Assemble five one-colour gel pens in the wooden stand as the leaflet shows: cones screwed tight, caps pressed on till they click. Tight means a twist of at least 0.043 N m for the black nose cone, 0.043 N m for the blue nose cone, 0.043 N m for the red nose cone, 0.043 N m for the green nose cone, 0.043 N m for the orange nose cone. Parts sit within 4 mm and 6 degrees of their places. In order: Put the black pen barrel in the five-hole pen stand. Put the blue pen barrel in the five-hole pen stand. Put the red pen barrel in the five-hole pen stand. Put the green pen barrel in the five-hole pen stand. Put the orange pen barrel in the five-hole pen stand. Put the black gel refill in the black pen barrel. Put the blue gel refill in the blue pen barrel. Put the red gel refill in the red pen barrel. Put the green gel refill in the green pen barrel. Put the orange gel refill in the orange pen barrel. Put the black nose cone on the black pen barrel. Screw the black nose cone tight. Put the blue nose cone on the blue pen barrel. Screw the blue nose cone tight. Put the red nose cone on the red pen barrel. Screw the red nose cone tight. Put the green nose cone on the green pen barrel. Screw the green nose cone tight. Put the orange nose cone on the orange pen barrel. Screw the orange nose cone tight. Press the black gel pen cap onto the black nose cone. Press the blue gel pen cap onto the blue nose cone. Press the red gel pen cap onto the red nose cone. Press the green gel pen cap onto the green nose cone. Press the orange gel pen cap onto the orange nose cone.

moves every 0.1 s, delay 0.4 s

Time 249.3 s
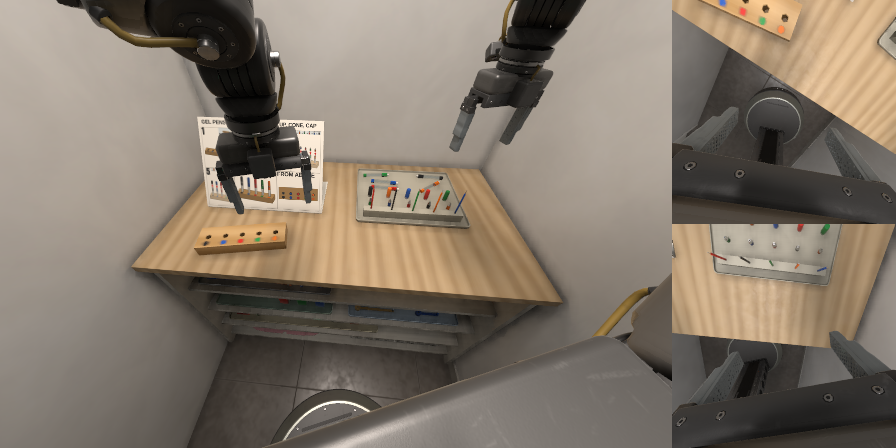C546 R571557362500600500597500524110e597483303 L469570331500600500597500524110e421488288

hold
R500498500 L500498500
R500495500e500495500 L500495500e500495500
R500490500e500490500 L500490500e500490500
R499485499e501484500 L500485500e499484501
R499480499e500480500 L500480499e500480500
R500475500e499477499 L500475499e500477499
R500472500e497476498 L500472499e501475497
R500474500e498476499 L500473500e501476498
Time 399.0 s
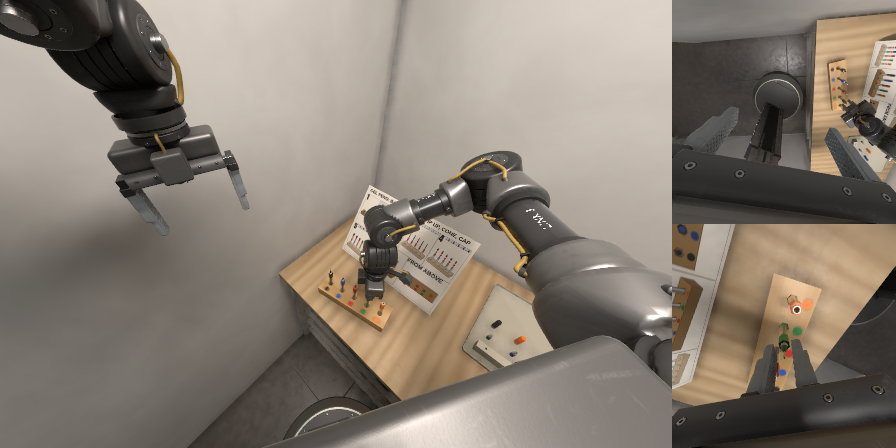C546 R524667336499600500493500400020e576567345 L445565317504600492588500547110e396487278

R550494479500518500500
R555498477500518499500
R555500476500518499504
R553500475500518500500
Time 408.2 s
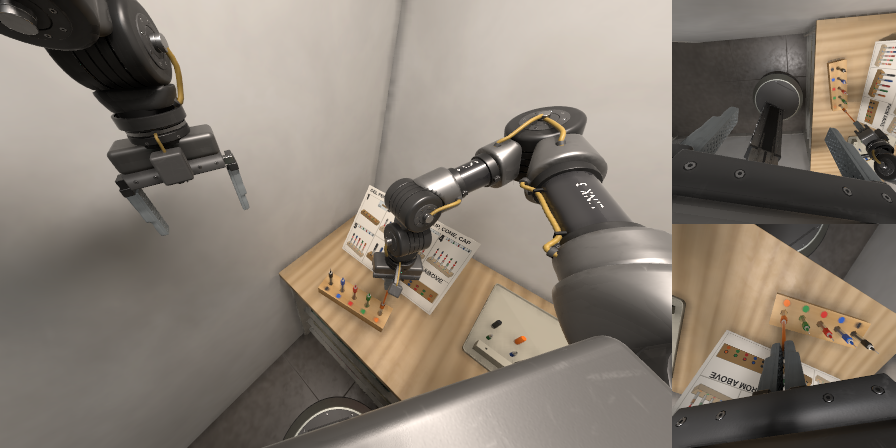C546 R534644329501600502400500507004e585548344 L445565317504600492588500547110e396487278

R500540500e496530499
R500536500
R500524500
R500514500
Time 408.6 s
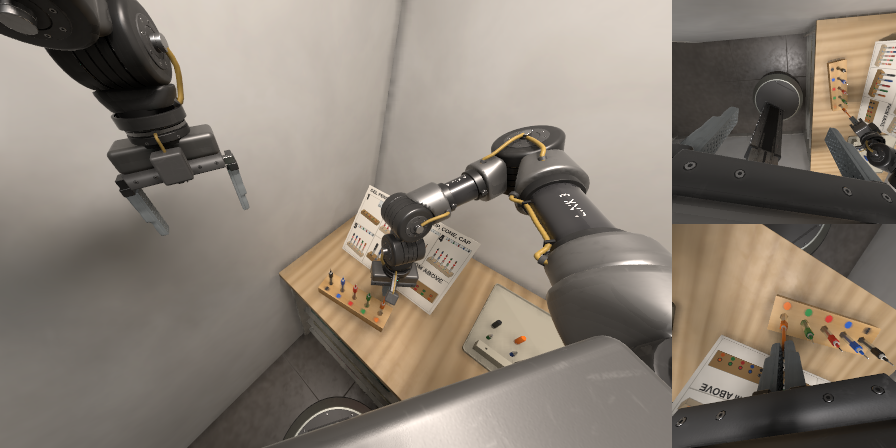C546 R534657329501600501400501507004e584559344 L445565317504600492588500547110e396487278

R500505500
hold
hold
R500500500500500500516
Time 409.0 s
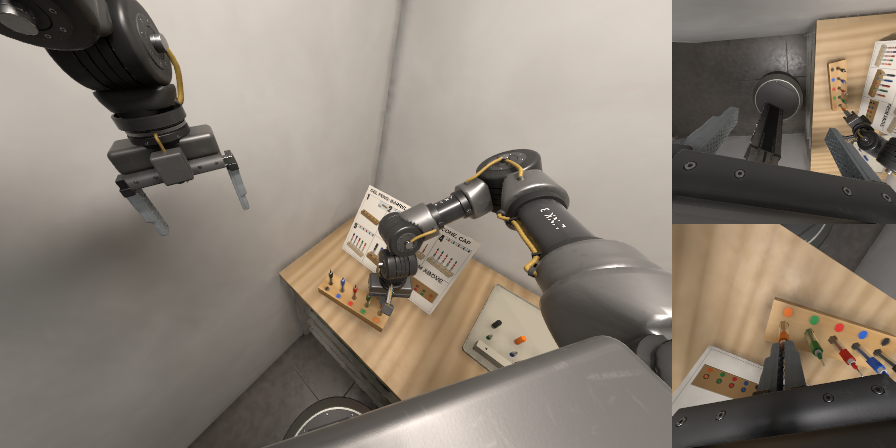C546 R534668329501600502400501507004e583567344 L445565317504600492588500547110e396487278

hold
hold
hold
hold
hold
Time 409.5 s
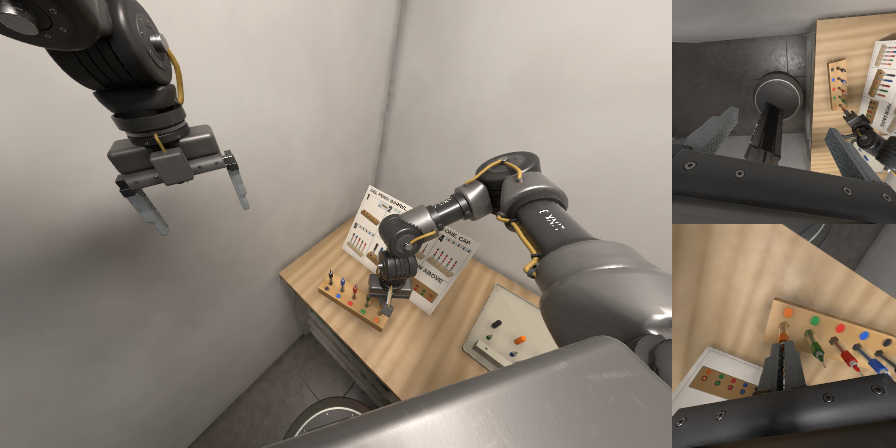C546 R534669329501600502400500507005e583568344 L445565317504600492588500547110e396487278

R500487499
R502476499500499500500
R511476496500495500500
R524487492500490500500
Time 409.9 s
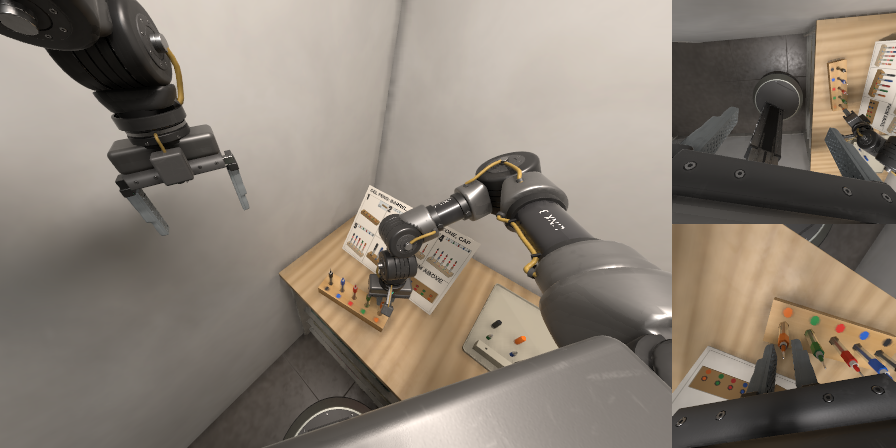C546 R534669329501600502400500507020e583568344 L445565317504600492588500547110e396487278

R538498488500486500500
R549505485499484500505e549502479
R553510482499484500500e554503474
R554512481500485500503
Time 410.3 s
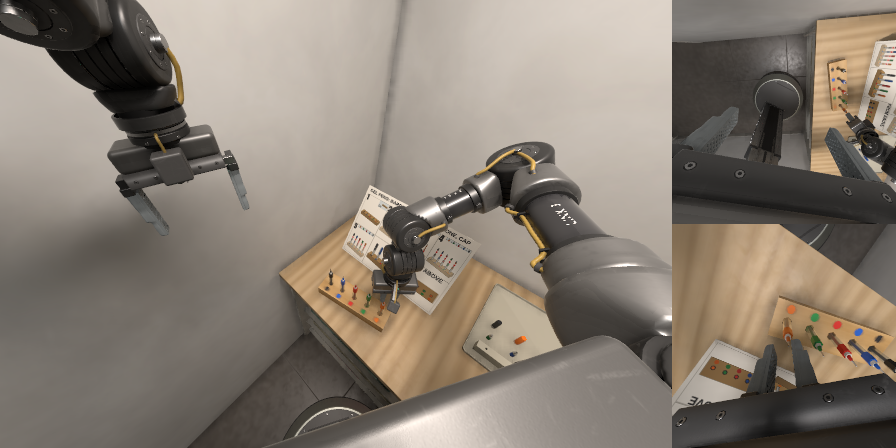C546 R539661327500600502400500500020e589562343 L445565317504600492588500547110e397487278

R552512481500485500500e559511459
R552511481500485500500e559511451
R552511480500485500500e554507447
R552511479500485500500
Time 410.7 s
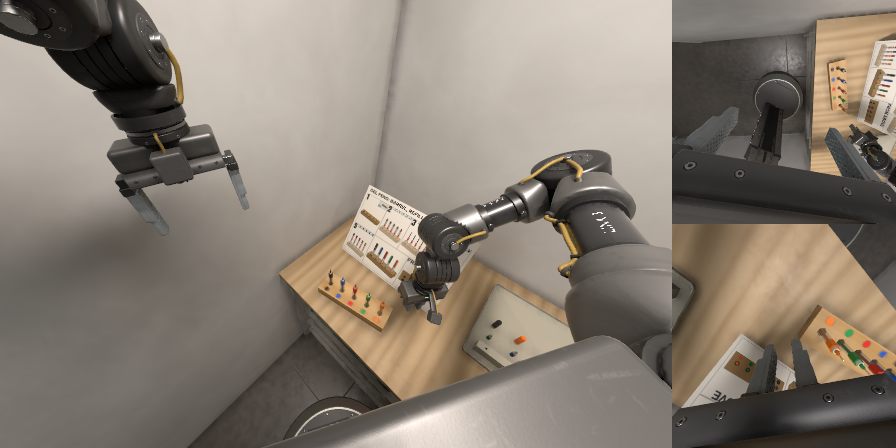C546 R558664321500600502402500478025e609563333 L445565317504600492588500547110e396487278

R552511478500485500500
R551510478500485500503
R550510478500485500500
R551510477500485500500
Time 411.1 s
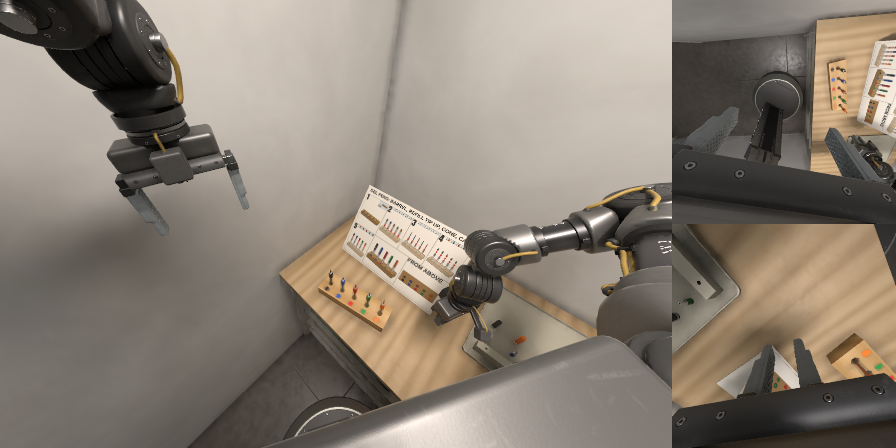C546 R580669313500600501409500458023e632566312 L445565317504600492588500547110e396487278

R550509478500486500500
R551508477500486500500
R550508477500486500500
R551508476500485499505
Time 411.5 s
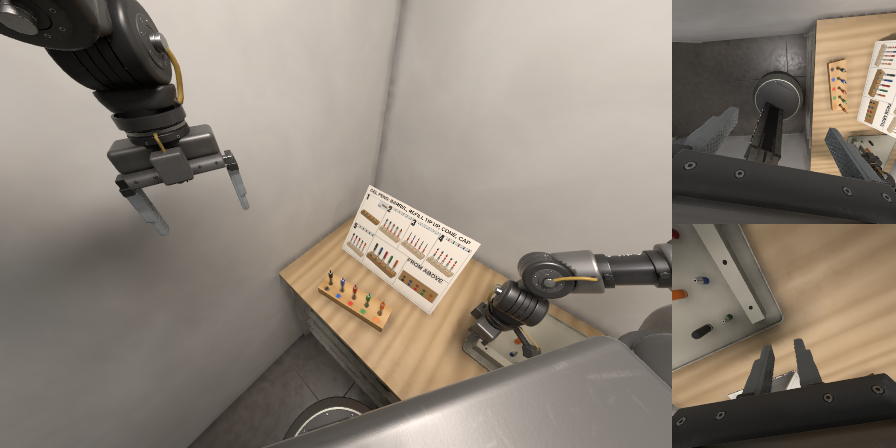C546 R600673304499600501420500440026e646563289 L445565317504600492588500547110e396487278

R549507476500485500500
R549507476500486500500e504486477
R550507474500486500497e501487485
R550508475500486499500e500488495
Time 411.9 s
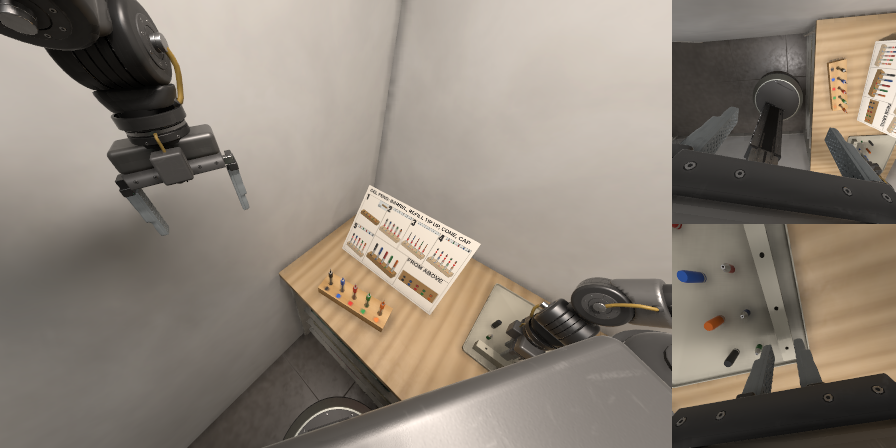C546 R621677294500600500433500426026e652557271 L445565317504600492588500547110e396487278

R550509475500486499500e499492502
R547511476500486500500e499498508
R536514480500487500500e497504514
R525514487500489500500e498510515
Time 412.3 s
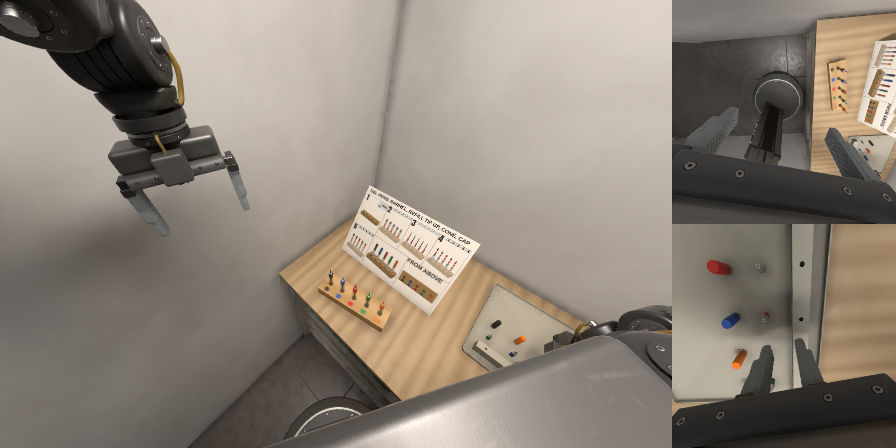C546 R639680285500600500447500415028e653553265 L445565317504600492588500547110e396487278

R512510493e498509510
hold
R500500499
hold
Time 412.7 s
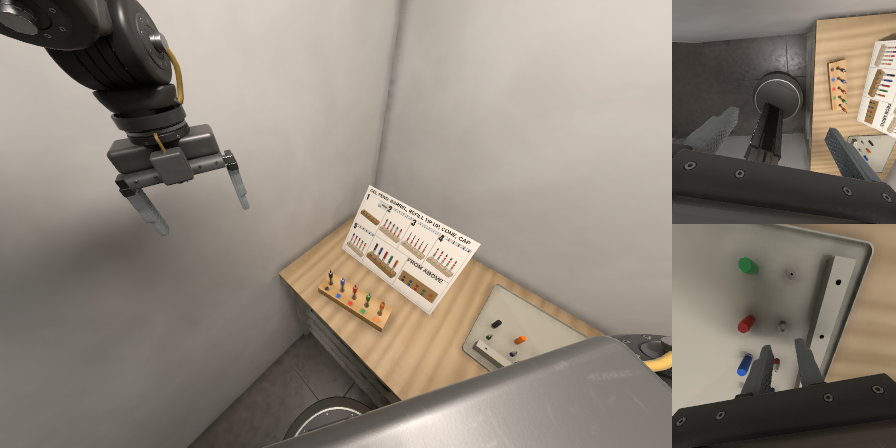C546 R657685276500600500466500406028e652553269 L445565317504600492588500547110e396487278

hold
R500509500
R500517500
R499522500
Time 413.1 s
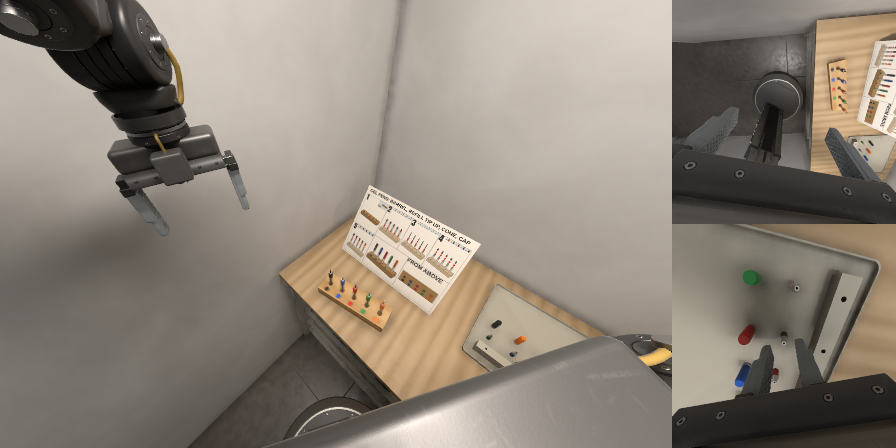C546 R658686275500600500467500406028e652554270 L445565317504600492588500547110e396487278

R499520501
R500515500
R500508500
R500503499
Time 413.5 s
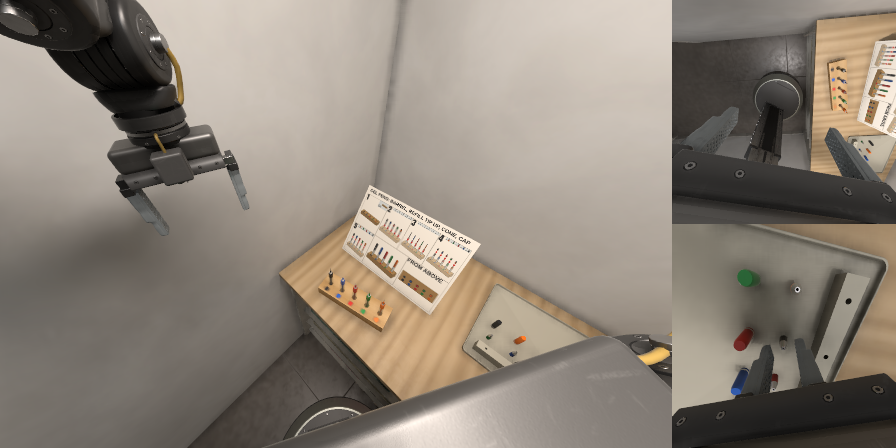C546 R658692275500600500467500406028e651559274 L445565317504600492588500547110e396487278

hold
hold
R500500500500500500480
hold
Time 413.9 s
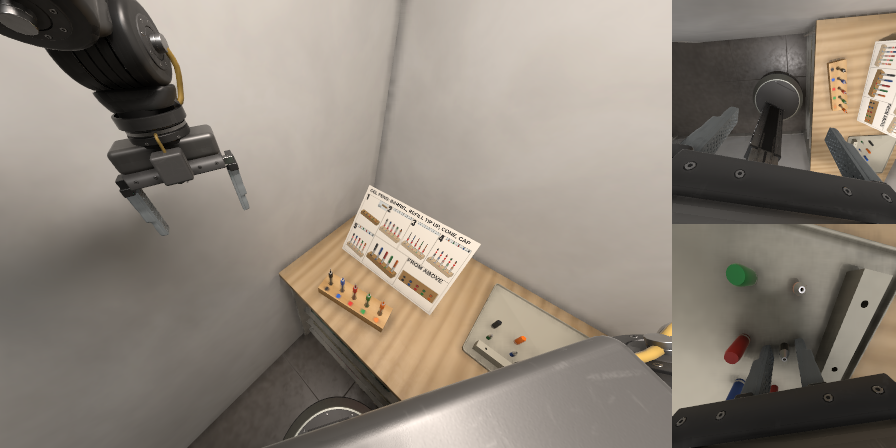C546 R658696275500600500467500406028e650564277 L445565317504600492588500547110e396487278

hold
hold
hold
hold
hold
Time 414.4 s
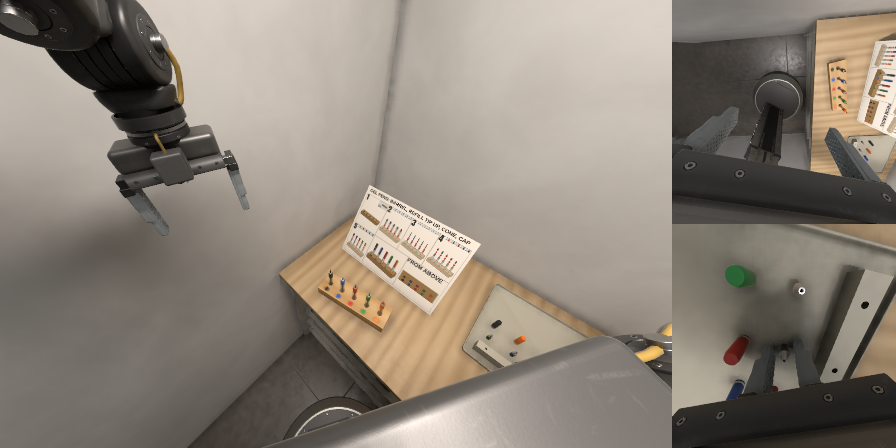C546 R658696275500600500467500406011e650564277 L445565317504600492588500547110e396487278

hold
R499491499
R497482501500499500500
R489476508500497500500
R477476517501494500500
R466479524500492500500
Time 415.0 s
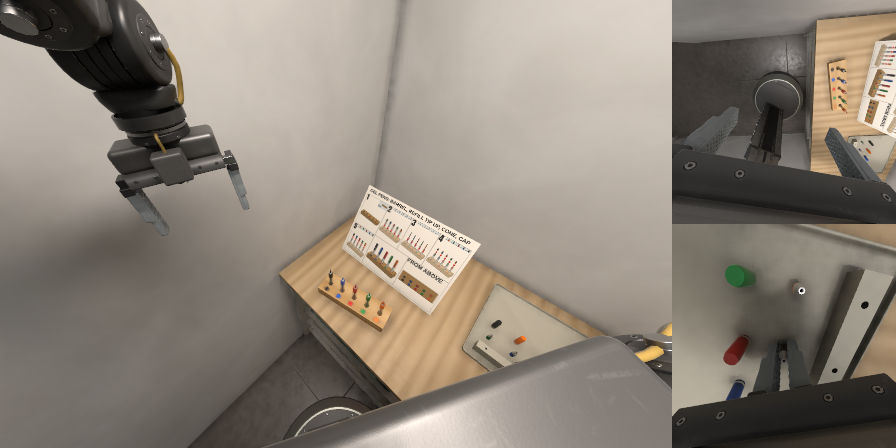C546 R658695275500600500467500406011e650563276 L445565317504600492588500547110e396487278

R458482529500492500500
R455486532500492500500
R453488532500492500500
R452490532500492500500
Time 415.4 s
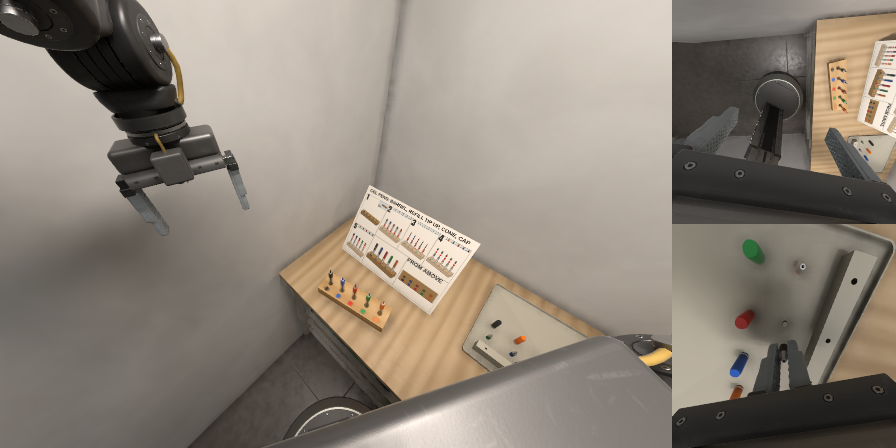C546 R650686281500600500474500403011e652554271 L445565317504600492588500547110e396487278

R452491532500492500500
R452492531500492500500
R452492530499492500500
R451492530499492500500
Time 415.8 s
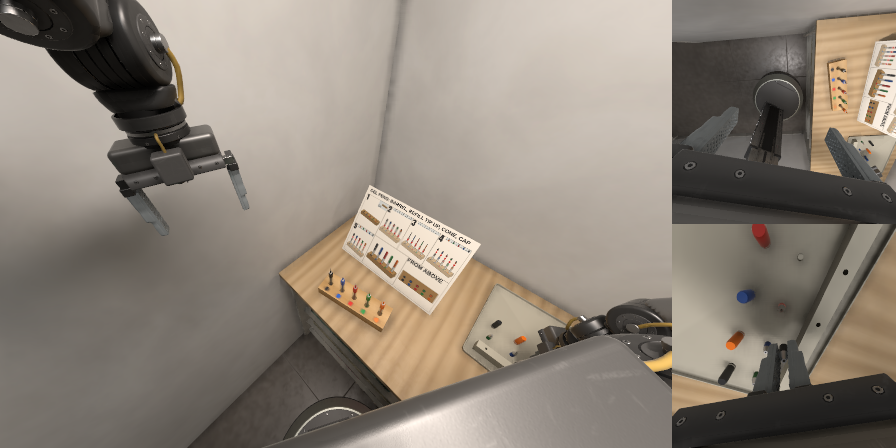C546 R631680294500600500485501401011e651555273 L445565317504600492588500547110e396487278

R451493530500492500500
R451493529500492500500
R450493529500492500500
R449493529500491500500
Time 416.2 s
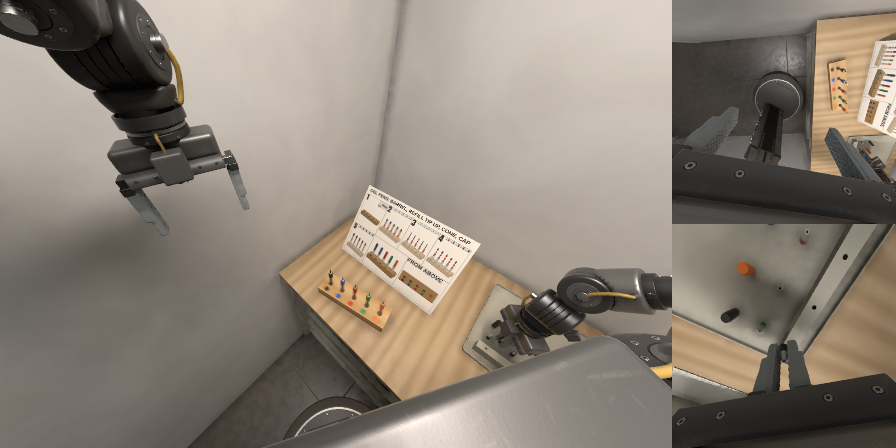C546 R612677306500600500497500400011e648562284 L445565317504600492588500547110e396487278

R450493527500491500500
R450493526500491500500e465515545
R449493526500492500500e461511546
R448492526500491500500
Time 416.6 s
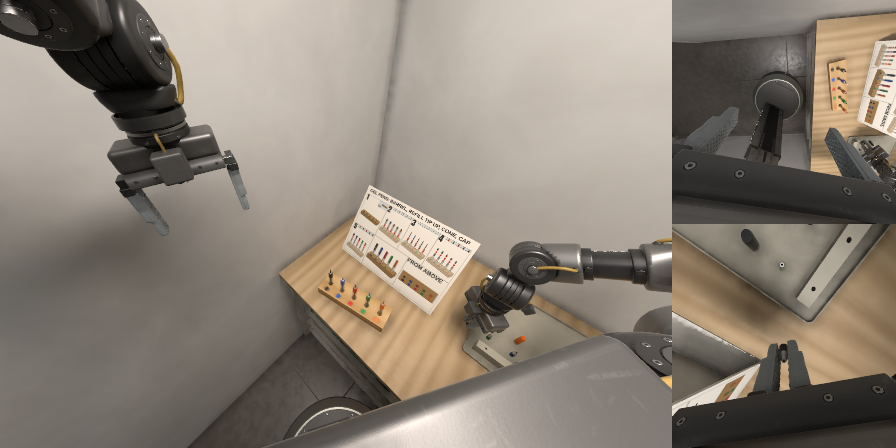C546 R591674318500600500509500400011e640572299 L445565317504600492588500547110e396487278

R449492524499491500500
R448492524500491500500e452498542
R448492523500491500500e449491541
R447491523500491500500e447485539
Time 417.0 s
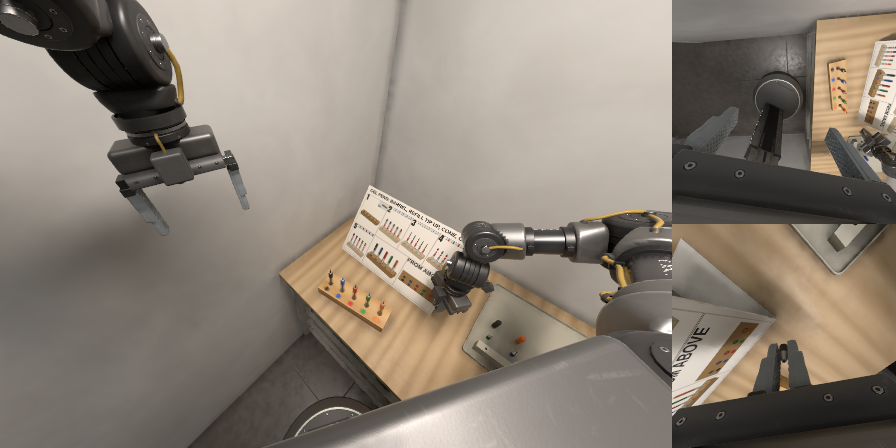C546 R571671329500600500521500402011e625577317 L445565317504600492588500547110e396487278

R447490522500491500500e446487533
R448490521500491500500e448489527
R446489520500491500500e444484525
R447489518500491500500e446485520
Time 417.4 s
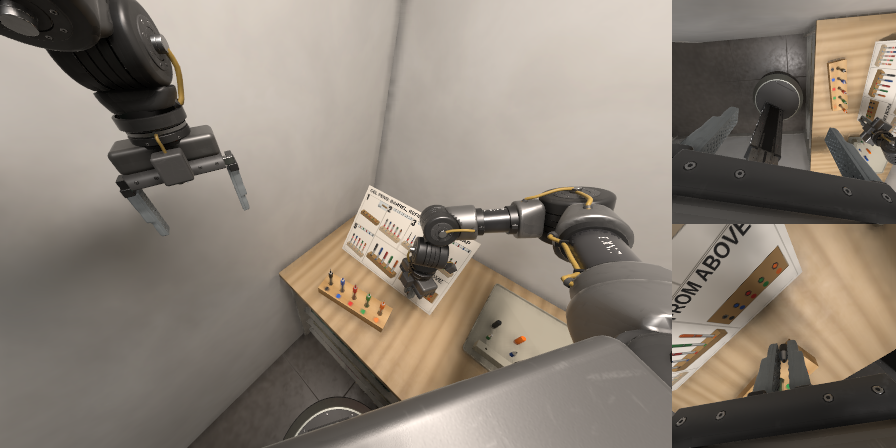C546 R549668339500600500533500406011e604575334 L445565317504600492588500547110e396487278

R446488518501490500500e447488515
R446489517500490500500e446492511
R445489516500490500500
R445490515500490500500
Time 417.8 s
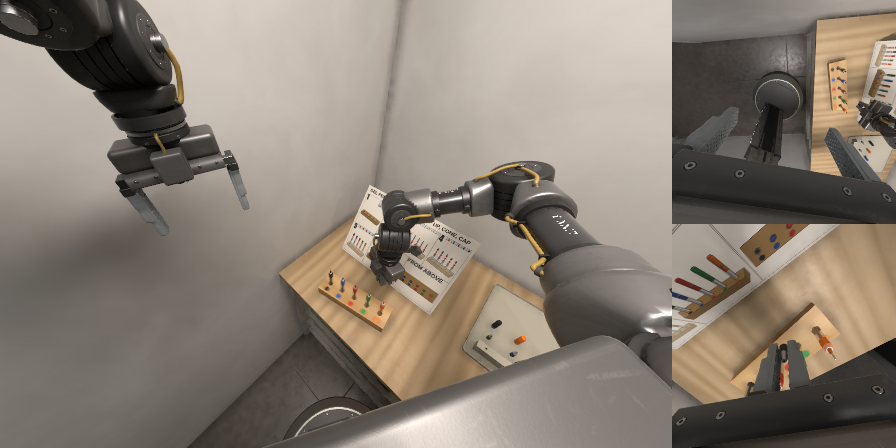C546 R528664347500600500545500411011e582569344 L445565317504600492588500547110e396486278

R448492513501490500500
R457499510501491501500
R469505507501493501500
R485506503500496500500
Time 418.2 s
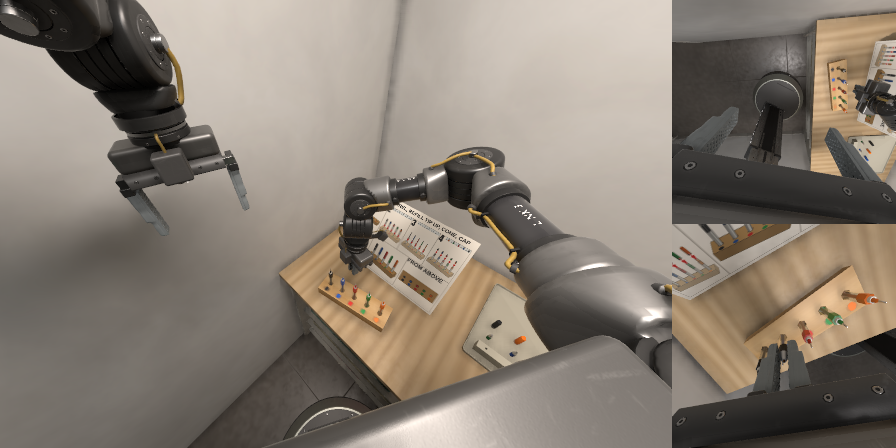C546 R506660354501600499557499418011e560566347 L445565317504600492588500547110e397487278

R496502501500498500500
hold
R501500500
hold
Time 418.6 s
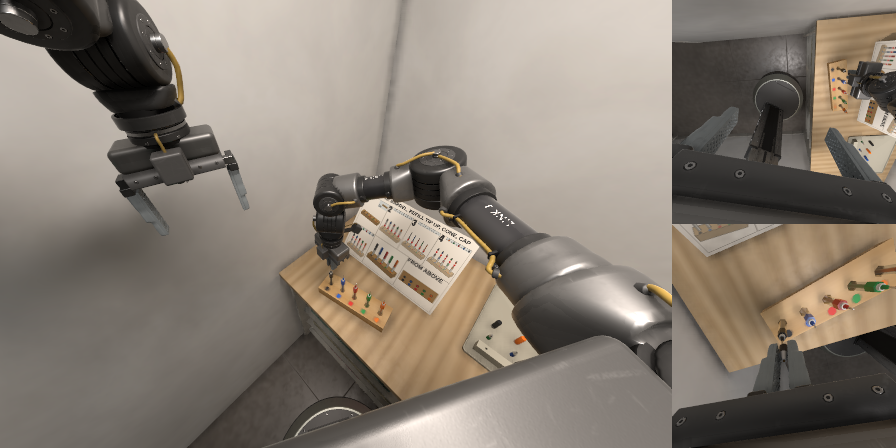C546 R493660357500600500565500424011e547566346 L445565317504600492588500547110e397487278

R500503500
R500509499
R500515499
R500518499
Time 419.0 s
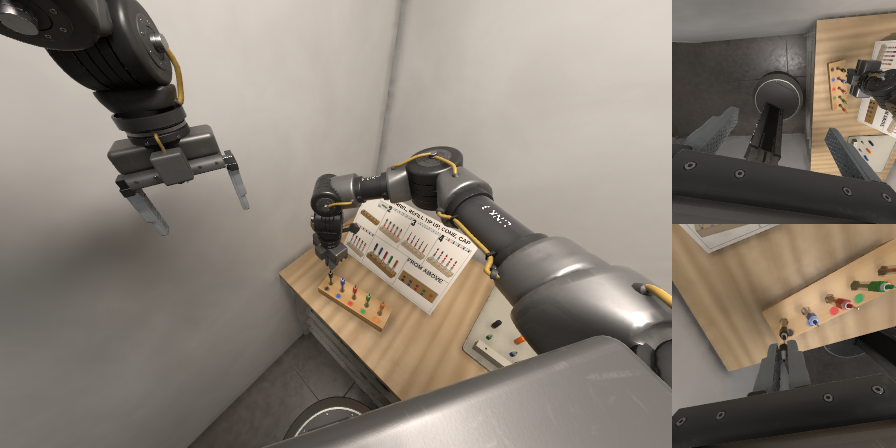C546 R492660357500600500566500425011e546566346 L445565317504600492588500547110e396487278

R501516500
R501511500501500500500
R500506500
R500504500
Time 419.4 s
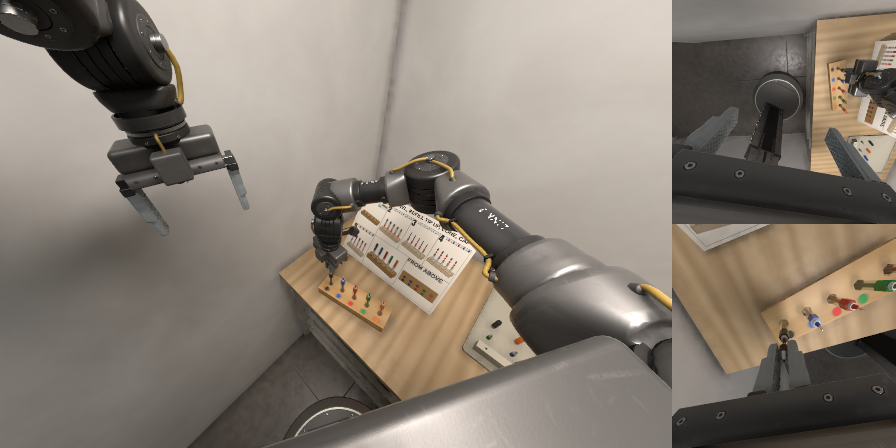C546 R492666357500600500566500425011e546570346 L445565317504600492588500547110e396487278

R500503500
hold
hold
hold
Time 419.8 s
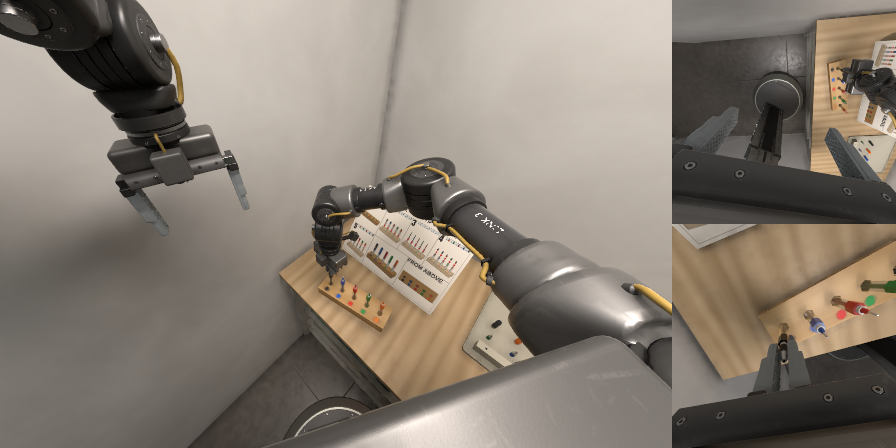C546 R493669357500600501566500425011e545572345 L445565317504600492588500547110e396487278

R500501500500523500500
R500501500500546500500
R500501500500557500500
R501501500500558500500e500508499
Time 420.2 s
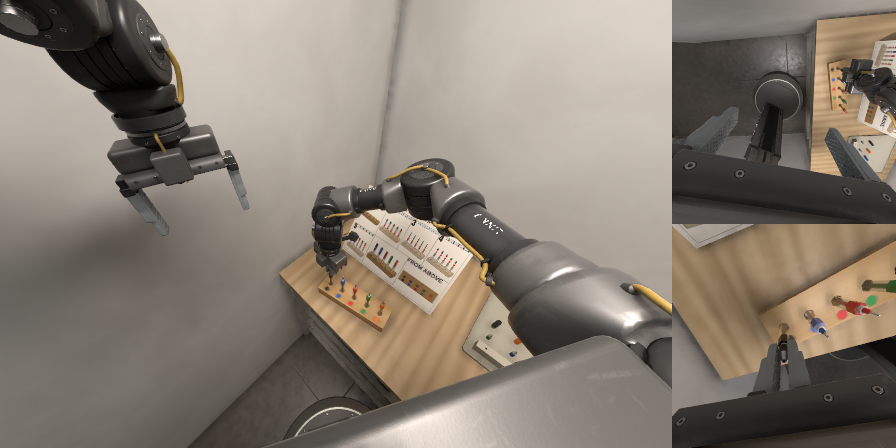C546 R493669357500600501566500425011e545572345 L445565317504600492588500547110e396487278

R501501500500559500500
R500501500500558500500e499500500
R500501500500558500500
R500501500500558500500e499498500
